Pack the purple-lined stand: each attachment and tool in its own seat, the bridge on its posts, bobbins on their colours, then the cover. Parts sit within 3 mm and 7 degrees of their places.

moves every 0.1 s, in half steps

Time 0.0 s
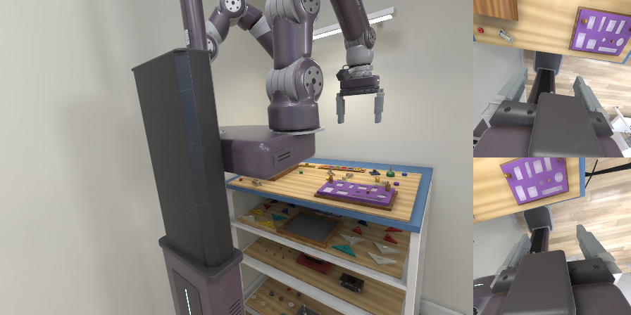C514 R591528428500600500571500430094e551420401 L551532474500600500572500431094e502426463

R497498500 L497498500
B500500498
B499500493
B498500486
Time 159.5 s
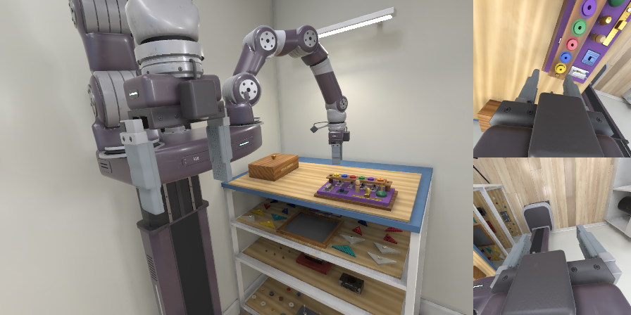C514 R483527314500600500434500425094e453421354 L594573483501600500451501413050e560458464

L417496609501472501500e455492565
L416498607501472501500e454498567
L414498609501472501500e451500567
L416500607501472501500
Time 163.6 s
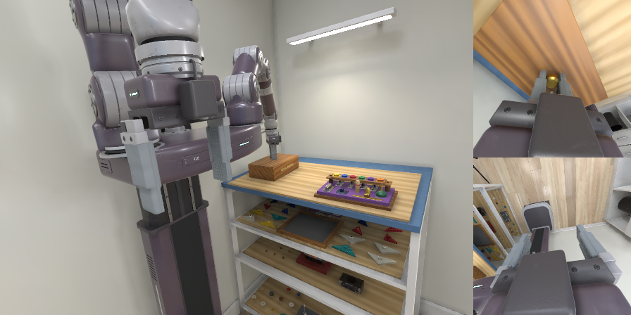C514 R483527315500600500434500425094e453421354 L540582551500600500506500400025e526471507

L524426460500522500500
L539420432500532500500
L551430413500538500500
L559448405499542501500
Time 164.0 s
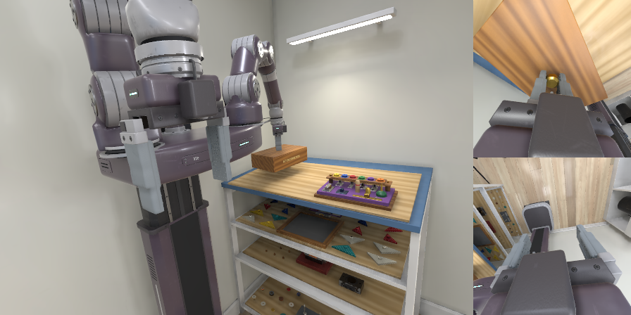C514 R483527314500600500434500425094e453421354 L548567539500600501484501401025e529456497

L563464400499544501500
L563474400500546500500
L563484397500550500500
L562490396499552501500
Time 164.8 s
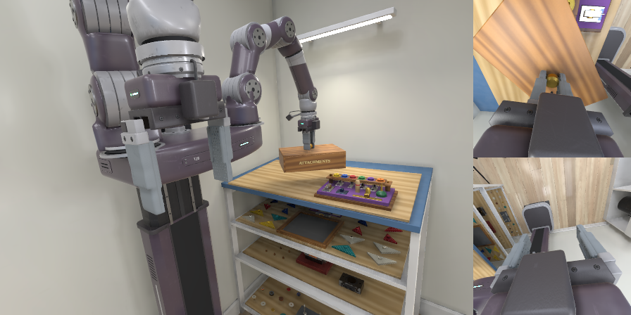C514 R483527314500600500434500425094e453421354 L575561498499600501423500437025e544446473

L563496397499550501500
L565494396499548499500
L565496396499546499500
L565496396499542499500
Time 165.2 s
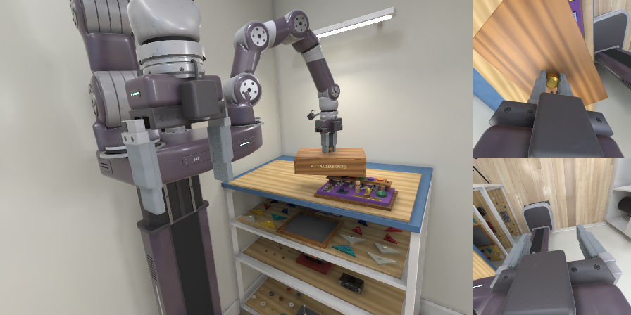C514 R483527314500600500434500425094e453421354 L589561477499600501406499467025e552446461

L559496402499536499500
L554494411499532499500
L542494429499524499500
L530494451499514499500
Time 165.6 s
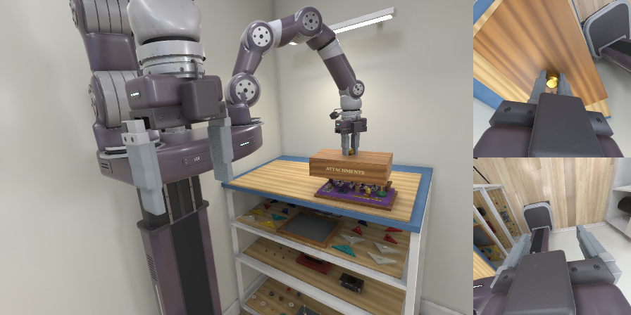C514 R483528314500600500434500425094e453421354 L601562459499600501401499490025e558449451

L513496474499506499500
L504496493
hold
L497496500
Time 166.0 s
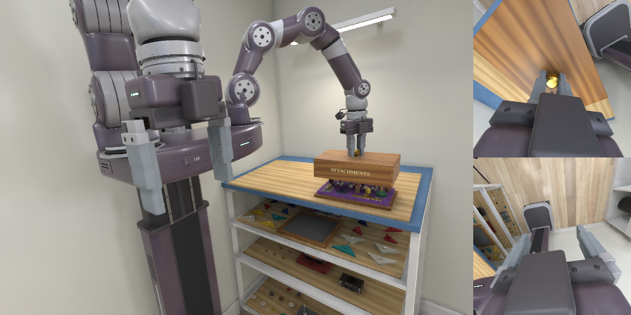C514 R483528314500600500434500425094e453421354 L603562456499600500400499492025e560450449

hold
hold
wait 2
L496494502
hold
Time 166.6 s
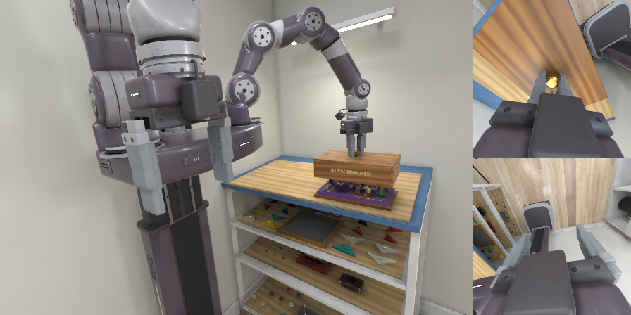C514 R483528314500600500434500425094e453421354 L603562456499600500400499492025e560450449

L496494502
hold
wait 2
L496500499
L496504499
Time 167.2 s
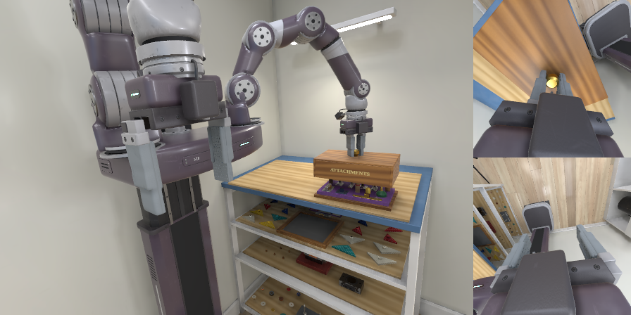C514 R483528314500600500434500425094e453421354 L603562456499600500400499492025e560450449

L497506500500502500500
L497506500
L497508500
L497508500
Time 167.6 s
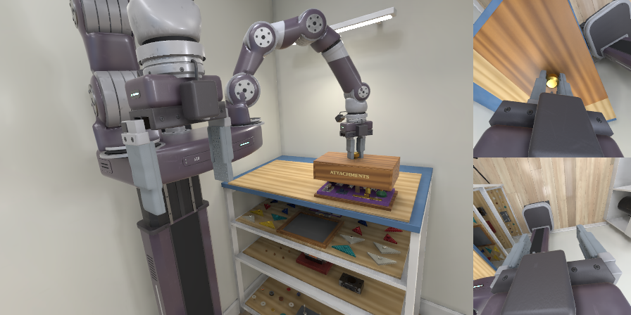C514 R483528314500600500434500425094e453421354 L602565456499600500400499493025e561451449

L497506500
L497506500
L497506500
L496506499
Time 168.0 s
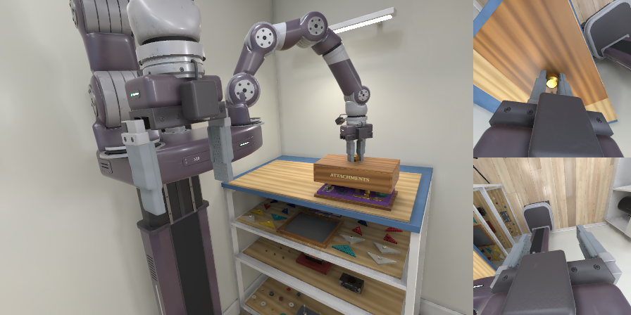C514 R483528314500600500434500425094e453421354 L603567456499600500400499493025e562453449

L496506499
L496508499
L497508500
L497506500
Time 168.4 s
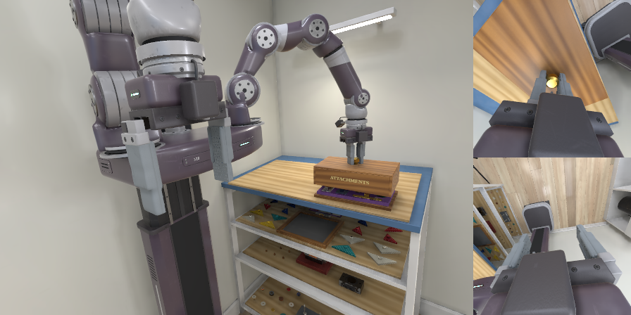C514 R483528314500600500434500425094e453421354 L602570456499600500400499493025e563455449

L497506500
L497506500
L497506500
L497506500
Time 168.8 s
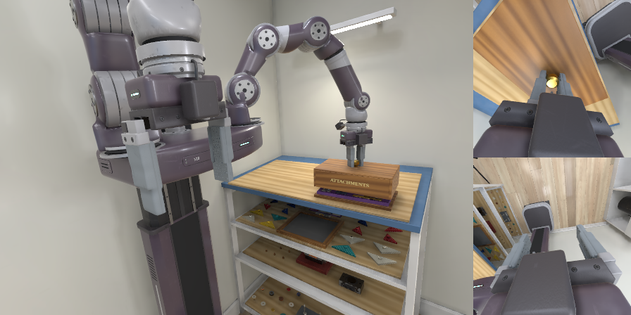C514 R483528314500600500434500425094e453421354 L602572456499600500400499493025e564457450

L497506500
L497506500
L497506500
L496506499
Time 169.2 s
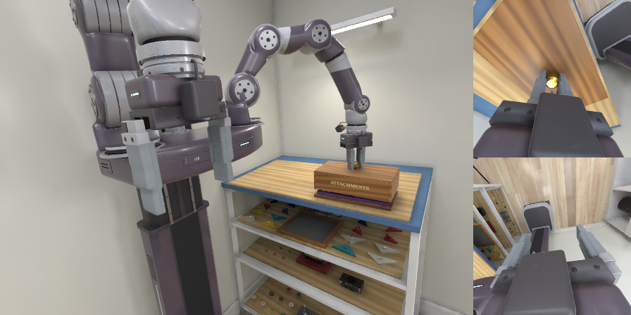C514 R483528314500600500434500425094e453421354 L603575456499600500400499493025e565458450

L496506499
L497502500
L497500500
L497502500
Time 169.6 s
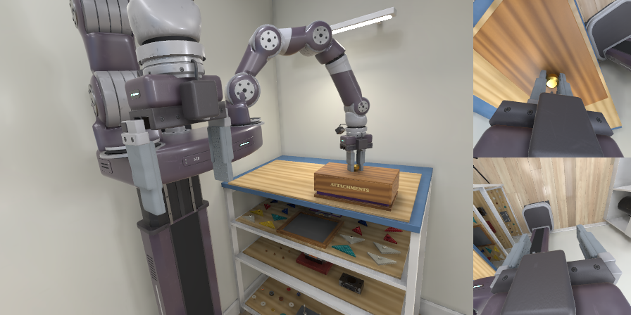C514 R483528314500600500434500425094e453421354 L603576456499600500400499493025e565460450

L497504500
L497502500
L497502500
L497502500
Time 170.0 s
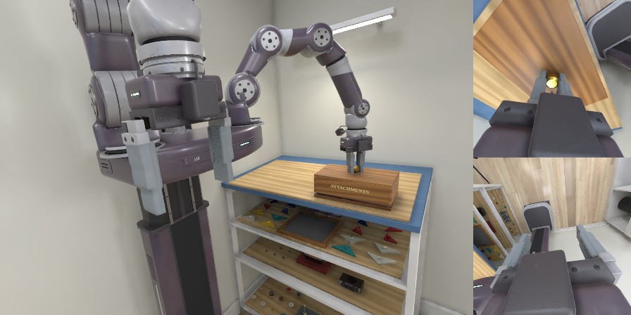C514 R483528314500600500434500425094e453421354 L602578456499600500400499493025e566461450

L497502500
hold
hold
hold
L497498500
